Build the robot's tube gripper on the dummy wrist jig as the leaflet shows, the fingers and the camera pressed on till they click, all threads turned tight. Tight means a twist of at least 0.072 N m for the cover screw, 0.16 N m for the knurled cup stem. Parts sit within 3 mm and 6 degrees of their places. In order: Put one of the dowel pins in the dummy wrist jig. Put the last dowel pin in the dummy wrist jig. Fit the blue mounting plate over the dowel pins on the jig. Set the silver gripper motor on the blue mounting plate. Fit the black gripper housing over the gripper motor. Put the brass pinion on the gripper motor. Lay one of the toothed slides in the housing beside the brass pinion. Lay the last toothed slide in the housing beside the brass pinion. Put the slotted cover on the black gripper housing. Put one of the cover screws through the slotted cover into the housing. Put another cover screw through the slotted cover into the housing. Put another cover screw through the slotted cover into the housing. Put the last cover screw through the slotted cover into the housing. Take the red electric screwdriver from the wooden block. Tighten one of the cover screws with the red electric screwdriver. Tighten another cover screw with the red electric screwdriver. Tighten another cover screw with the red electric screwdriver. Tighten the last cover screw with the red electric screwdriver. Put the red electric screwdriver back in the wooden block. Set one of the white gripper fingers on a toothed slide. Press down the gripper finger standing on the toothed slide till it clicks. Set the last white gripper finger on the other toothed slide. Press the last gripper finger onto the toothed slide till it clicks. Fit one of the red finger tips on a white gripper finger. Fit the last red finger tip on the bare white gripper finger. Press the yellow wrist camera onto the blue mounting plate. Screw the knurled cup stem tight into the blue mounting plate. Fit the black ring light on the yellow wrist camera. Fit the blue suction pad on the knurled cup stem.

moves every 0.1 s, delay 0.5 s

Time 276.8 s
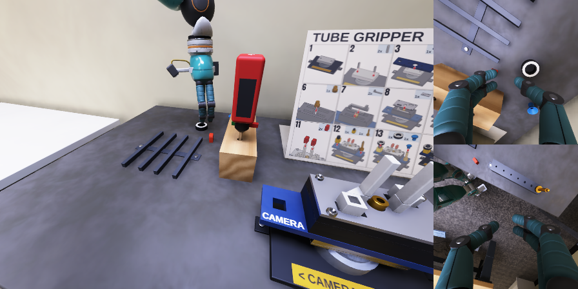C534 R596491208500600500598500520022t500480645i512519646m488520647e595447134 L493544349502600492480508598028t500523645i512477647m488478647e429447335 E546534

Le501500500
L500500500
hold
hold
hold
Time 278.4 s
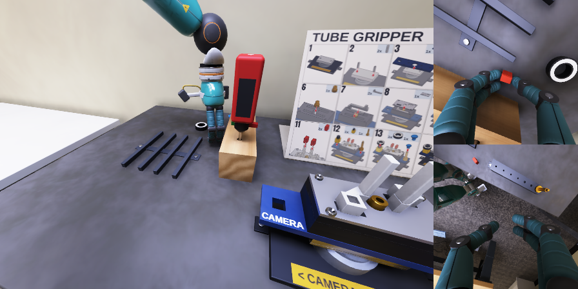C534 R596491208500600500598500520022t500480645i512519646m488520647e595447134 L498556343501600492481508598014t500517646i512485647m488486647e438452337 E546534

Lt500488496i500510497m500504497
L500498500i500511496
L500496500i500512495
L500493500
L500490500i500512496
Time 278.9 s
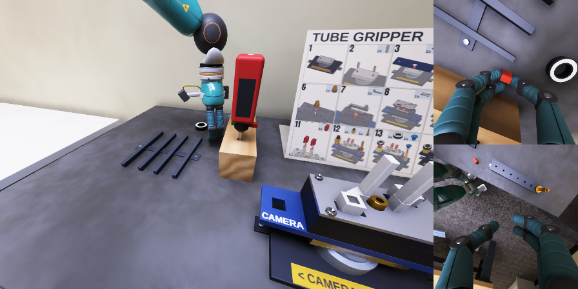C534 R596491208500600500598500520022t500480645i512519646m488520647e595447134 L498556343501600492481508598009t500516646i512486647m488494647e438452337 E546534

L500487500
L500486500
L500489500
L500495500t500492497i500514495
hold
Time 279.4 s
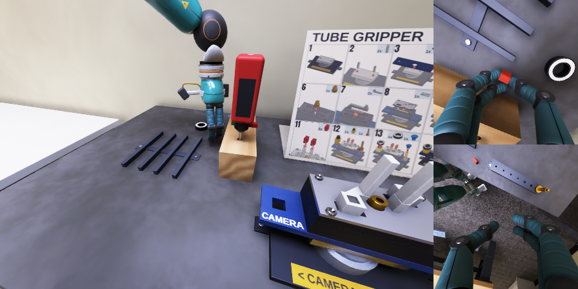C534 R596491208500600500598500520022t500480645i512519646m488520647e595447134 L498554343501600492481508598004t500513645i512485648m488497644e438451337 E546534

hold
hold
hold
hold
hold
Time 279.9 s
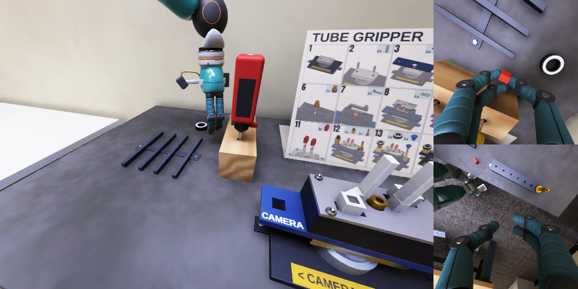C534 R596491208500600500598500520022t500480645i512519646m488520647e595447134 L498548343501600492481508598004t500512645i512485648m488497644e436449336 E546534

hold
E492500
E469502
E436505
E403507
E382509
E377509
E388508
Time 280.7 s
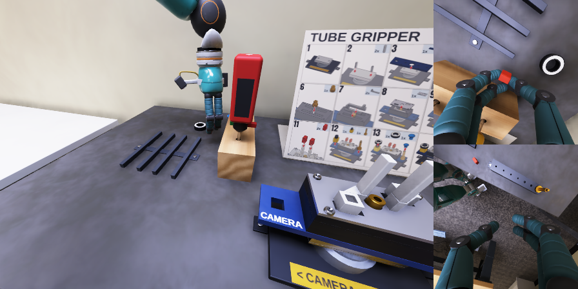C534 R597491210500600500598500522022t500480645i512519646m488520647e596447136 L496548343501600492479508597004t500513646i512485648m488497644e434449335 E545534

E416506
E451504
hold
hold
hold
